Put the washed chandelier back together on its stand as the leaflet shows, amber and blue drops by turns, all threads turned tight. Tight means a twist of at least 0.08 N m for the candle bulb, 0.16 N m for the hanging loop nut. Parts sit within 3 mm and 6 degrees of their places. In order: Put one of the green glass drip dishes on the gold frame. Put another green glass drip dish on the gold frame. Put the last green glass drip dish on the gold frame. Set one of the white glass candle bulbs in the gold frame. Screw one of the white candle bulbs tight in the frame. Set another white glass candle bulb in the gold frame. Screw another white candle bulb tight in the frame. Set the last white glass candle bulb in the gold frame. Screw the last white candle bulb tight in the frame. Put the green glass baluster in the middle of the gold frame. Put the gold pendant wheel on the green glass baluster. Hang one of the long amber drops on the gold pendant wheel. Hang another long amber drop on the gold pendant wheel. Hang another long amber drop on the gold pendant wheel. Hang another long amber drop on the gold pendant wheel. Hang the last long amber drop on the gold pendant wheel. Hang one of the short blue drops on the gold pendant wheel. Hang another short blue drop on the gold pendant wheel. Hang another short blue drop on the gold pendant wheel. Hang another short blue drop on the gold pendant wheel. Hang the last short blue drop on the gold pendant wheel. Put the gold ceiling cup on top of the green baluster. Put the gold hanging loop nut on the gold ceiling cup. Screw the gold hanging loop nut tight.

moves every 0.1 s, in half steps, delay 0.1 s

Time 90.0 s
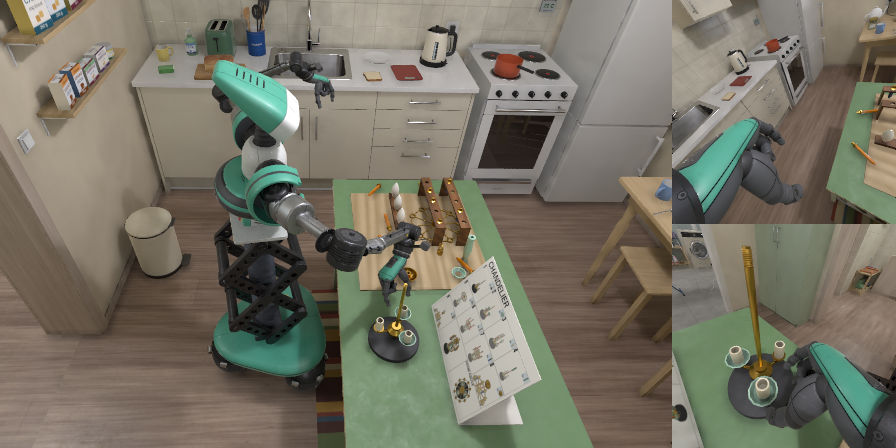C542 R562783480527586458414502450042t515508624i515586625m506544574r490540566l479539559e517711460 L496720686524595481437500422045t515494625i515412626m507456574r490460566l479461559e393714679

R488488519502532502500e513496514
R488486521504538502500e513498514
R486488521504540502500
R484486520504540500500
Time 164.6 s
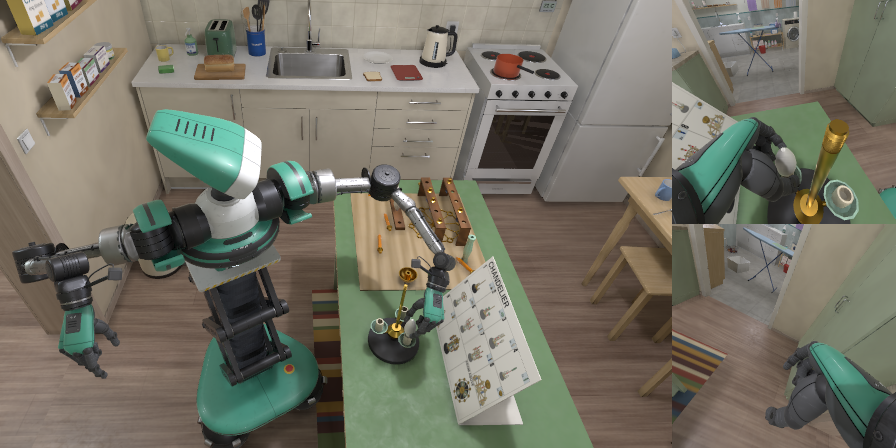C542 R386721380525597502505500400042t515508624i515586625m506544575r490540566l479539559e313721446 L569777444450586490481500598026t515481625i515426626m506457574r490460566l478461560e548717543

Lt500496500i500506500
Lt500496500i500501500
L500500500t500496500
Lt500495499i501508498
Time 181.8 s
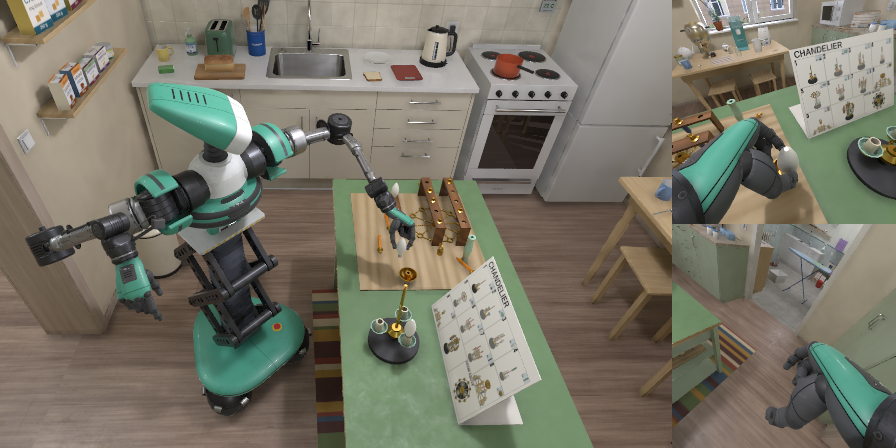C542 R402721417524597508531500405042t515508624i515586625m506544575r490540566l479539559e314721462 L568769517497586449400497501018t515476624i515432625m507455563r490458556l478458551e514720619

L498488388500492500500e546516402
L499488386500492500500e538518395
L498492388499492502500e530522387
L497496390499494502500e521518388
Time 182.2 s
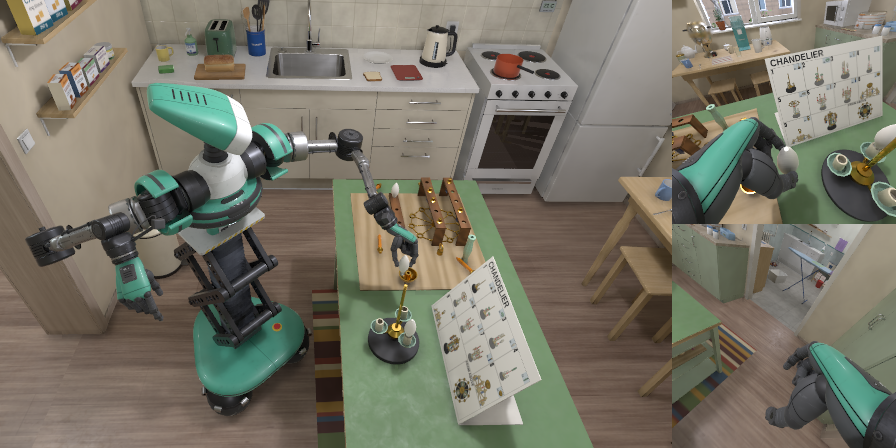C542 R402721417524597508531500405042t515508624i515586625m506544575r490540566l479539559e314720462 L568767494500586450400497495018t515476624i515432625m507455563r490458556l478458551e522724598

L500502395500496500500e514514392
L503506409500498500500e506508406
L502514428
L503518454
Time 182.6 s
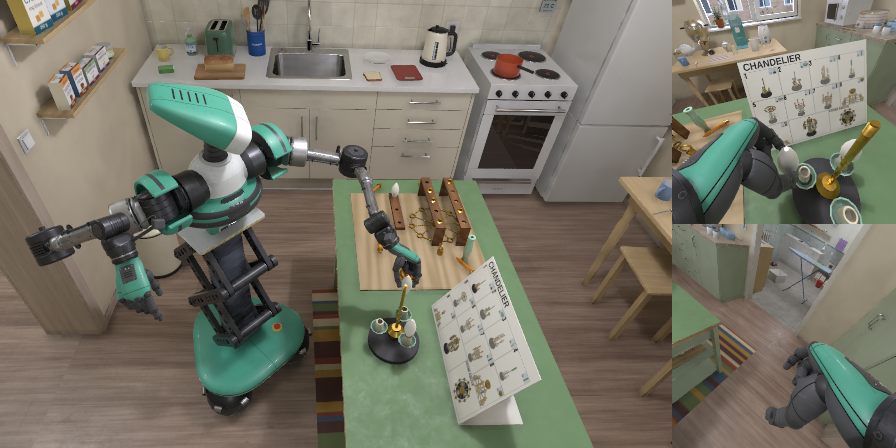C542 R402722417524597508531500405042t515508624i515586625m506544575r490540566l479539559e314720462 L568768474500587450400495493018t515476624i515432625m507455563r490458556l478458551e524726579

L501520475500500500500
L504514491
hold
hold
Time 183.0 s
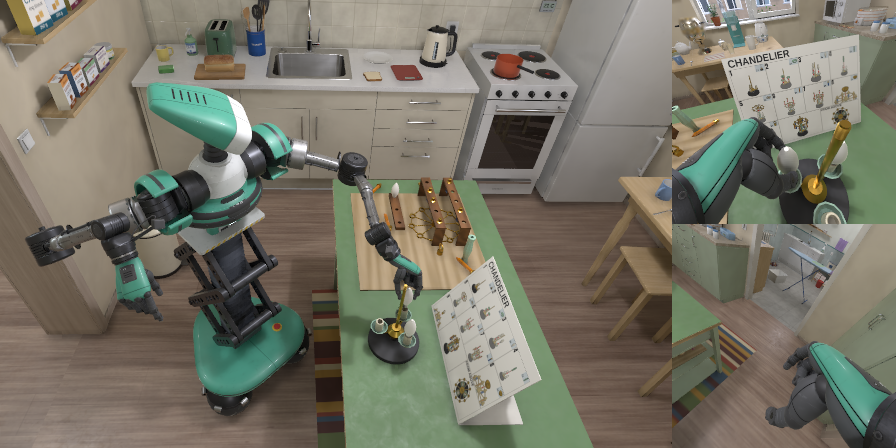C542 R402721417524597508531500405042t515508624i515586625m506544575r490540566l479539559e314720462 L568771468499587450400495493018t515476624i515432625m507455563r490458556l478458551e523727575

hold
Lt502483496r500499499
hold
hold
L499506504
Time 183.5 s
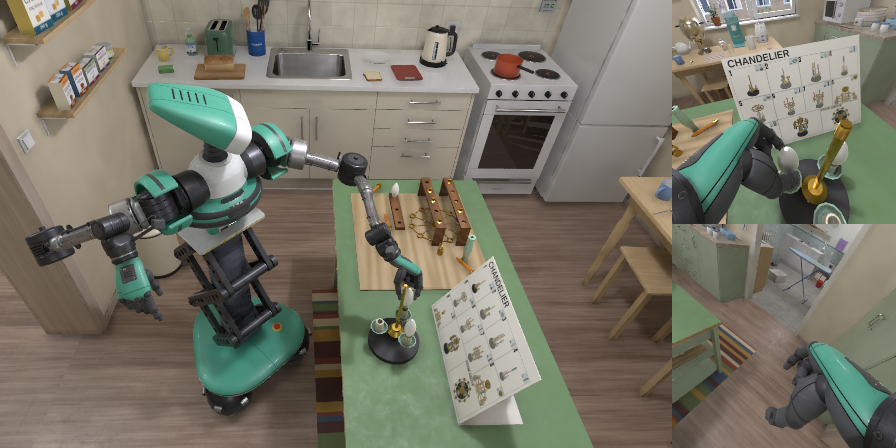C542 R402721417524597508531500405042t515508624i515586625m506544575r490540566l479539559e314720462 L568771469500587450400495493018t516476624i515432625m507455563r490457556l478458551e523727575

L498514506
L498518506
L499518502
L500516500
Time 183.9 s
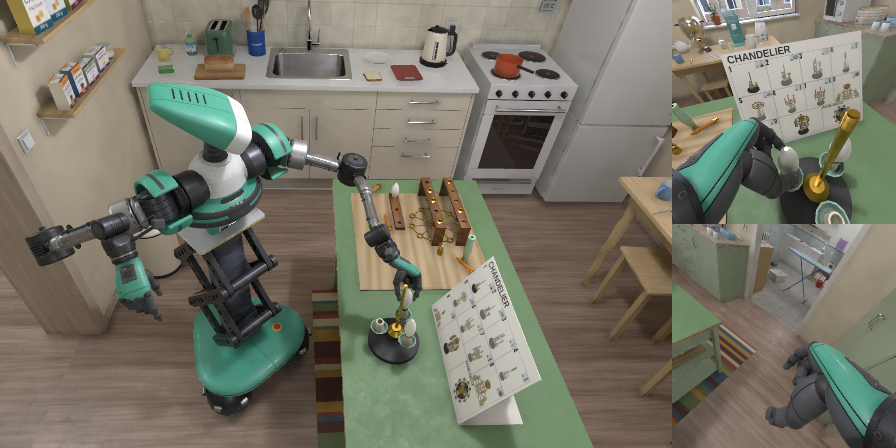C542 R402721417524597508531500405042t515508624i515586625m506544575r490540566l479539559e314720462 L568774469500587450400495493018t516476624i515432625m507455563r490457555l478458551e523729576

L500514500
L500508500498504499500
L500502500498512499500
L500498500500522500500
